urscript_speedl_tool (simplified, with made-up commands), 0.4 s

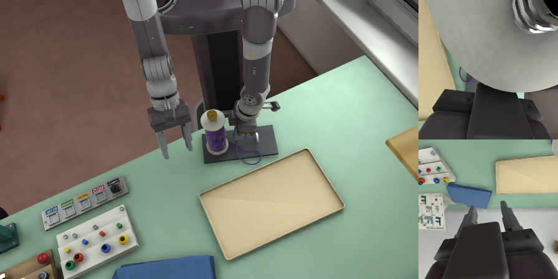R -174 842 456, 8 84 -53, 90 17 40, 55. L -19 1024 594, -24 97 -3, -11 0 99, 1. Base. Camera 1089, -9 87 49, 99 11 0

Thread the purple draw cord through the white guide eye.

right: speedl(in_tool([0.000, 0.000, 0.000, 0.00, 0.00, 0.00]), a=5)
right: rq_move(107)
left: speedl(in_tool([-0.037, -0.001, 0.004, 0.00, 0.00, 0.00]), a=5)
left: rq_move(247)
set_base([0.000, 0.000, 0.000])
